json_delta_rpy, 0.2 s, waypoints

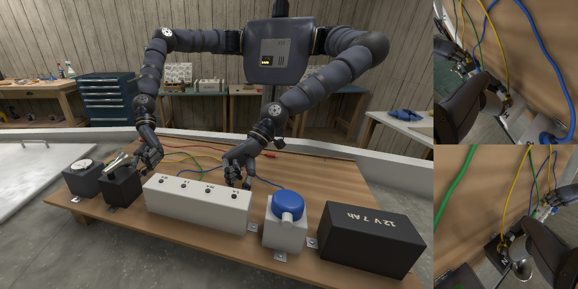R 732 -286 43, 85 -14 -50, -10 90 -42, 2, tips 16 33 124, 16 56 126, 7 45 63, -10 43 56, -21 42 51. L 718 15 44, 84 21 -51, 3 91 42, 0, tips 17 -38 123, 17 -61 125, 6 -45 63, -10 -43 56, -22 -42 51. Camera 1083 103 374, -82 -33 -46, -36 93 -2

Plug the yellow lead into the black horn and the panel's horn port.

{"right": {"position": {"x": -0.7, "y": 0.0, "z": -1.3}, "rotation": {"roll": 0.0, "pitch": 0.1, "yaw": -0.1}, "grip": 0.00, "thumb": {"thumb_x": 3.2, "thumb_y": 32.3, "thumb_z": -15.0}, "index": {"index_x": 6.9, "index_y": -32.1, "index_z": -17.9}, "middle": {"middle_x": 0.0, "middle_y": 0.0, "middle_z": -0.1}, "ring": {"ring_x": -0.6, "ring_y": 0.0, "ring_z": 0.4}, "little": {"little_x": 0.3, "little_y": -0.8, "little_z": 0.7}}, "left": {"position": {"x": 0.7, "y": 0.7, "z": -0.1}, "rotation": {"roll": 0.2, "pitch": -0.3, "yaw": 0.4}, "thumb": {"thumb_x": 0.7, "thumb_y": -30.5, "thumb_z": -15.0}, "index": {"index_x": 5.0, "index_y": 31.5, "index_z": -15.5}, "middle": {"middle_x": -0.5, "middle_y": -0.1, "middle_z": 0.5}, "ring": {"ring_x": -0.1, "ring_y": -0.1, "ring_z": -0.1}, "little": {"little_x": 0.3, "little_y": 0.0, "little_z": -0.1}}}
